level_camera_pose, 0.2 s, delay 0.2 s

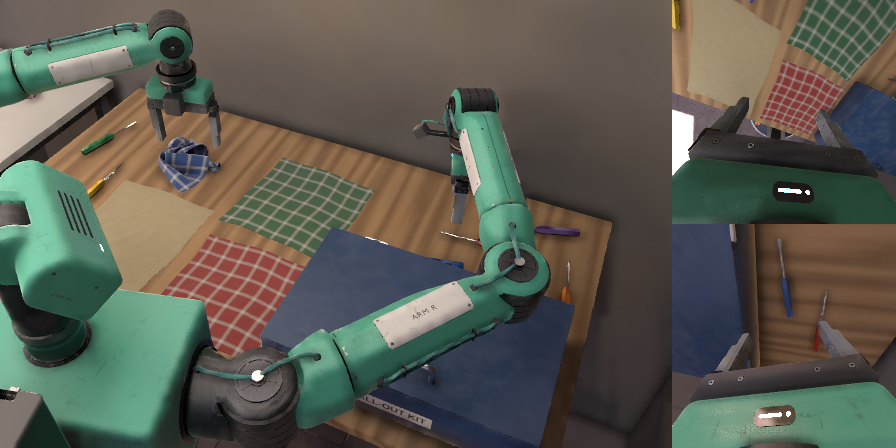R 249 868 970, -3 99 -16, 16 16 97, 99. L -279 739 1012, 0 100 0, 98 0 -19, 100. Base. Camera 1041, 0 69 72, 100 -1 0
R562717492497599484516516597099 L430685503500600500598500481100 B500500500

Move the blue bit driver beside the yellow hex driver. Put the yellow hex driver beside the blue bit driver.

R562722492498599486516514598088 L412693511500600500597500476090
